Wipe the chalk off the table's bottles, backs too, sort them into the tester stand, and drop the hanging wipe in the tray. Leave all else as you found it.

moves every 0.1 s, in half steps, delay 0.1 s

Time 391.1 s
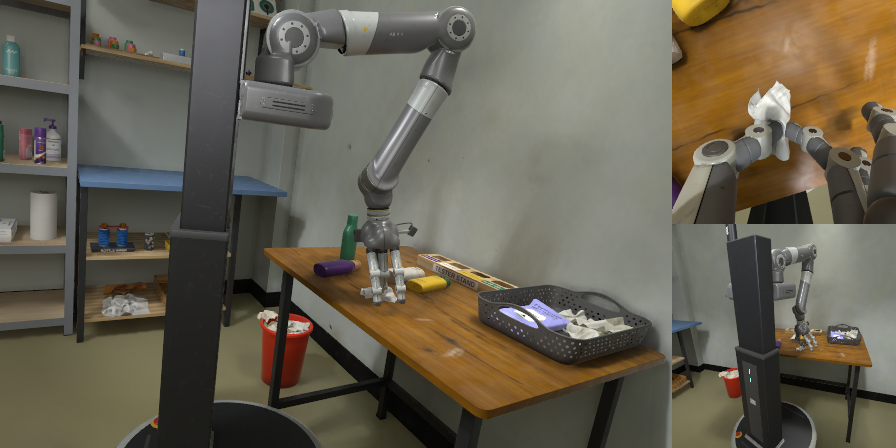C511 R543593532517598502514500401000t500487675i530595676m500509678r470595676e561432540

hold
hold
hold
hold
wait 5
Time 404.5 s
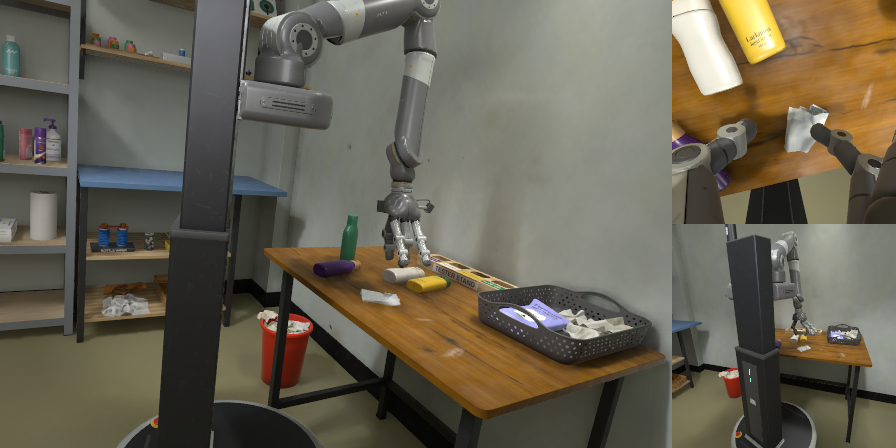C511 R554576551505600492527491404062t500456676i530625657m500542678r470625657e542409566

R552496578490484523500e526524476
R550506578492484527500e526546496
R544516583496484532500e536570495
R543524573498486532500
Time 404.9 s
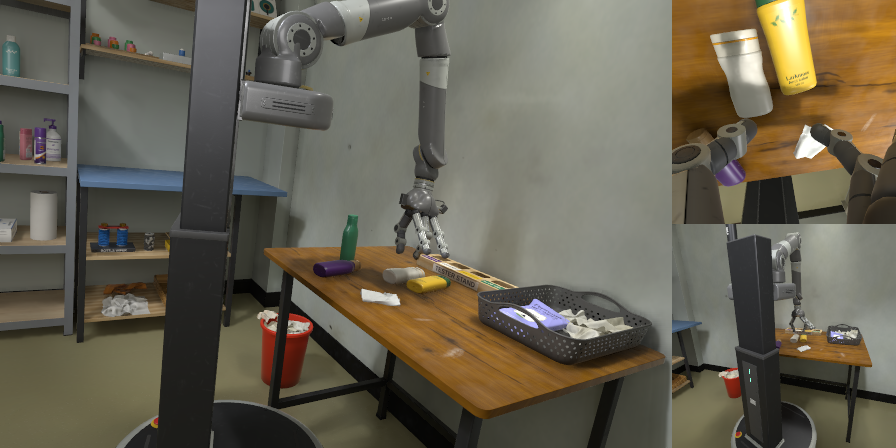C511 R566575568488598483541489410062t500456676i530625657m500542678r470625657e548414561

R539532563498486530500
R532536553498488526500
R517532537499492518500
R509524519499496510500
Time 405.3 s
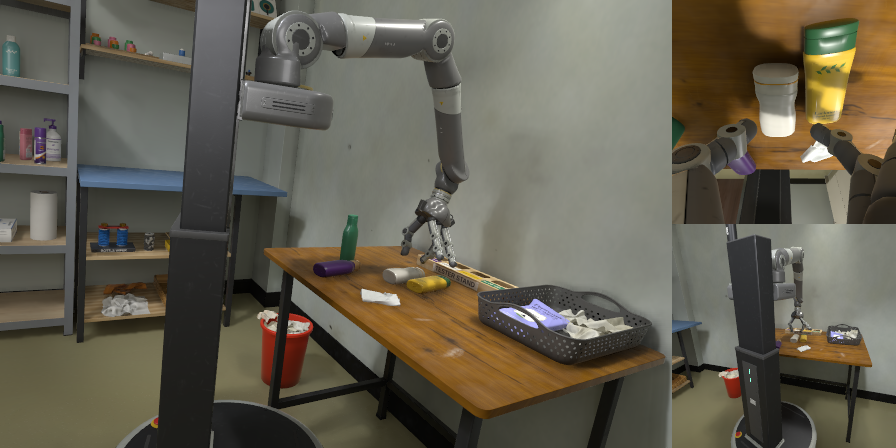C511 R574581583468592478552498415062t500456676i530625657m500542678r470625657e554435562

R504512506
hold
hold
hold
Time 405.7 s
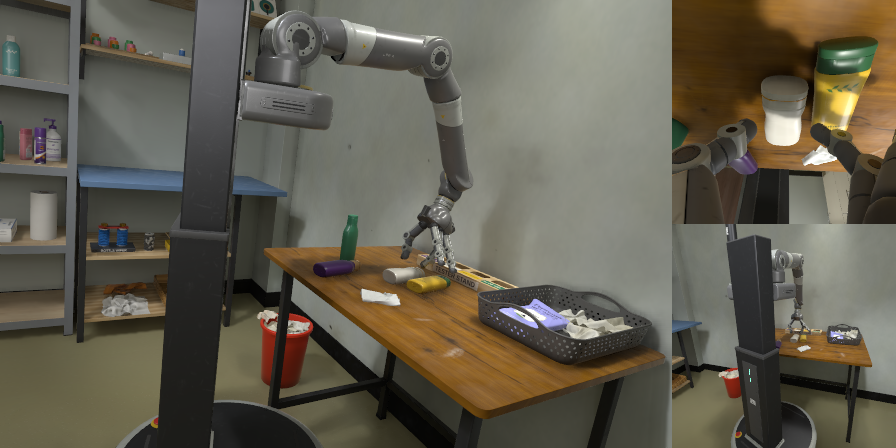C511 R575585585464591477554500416062t500456676i530625657m500542678r470625657e555442564

R500508498
R498518498500498500500
R492530495
R488538495
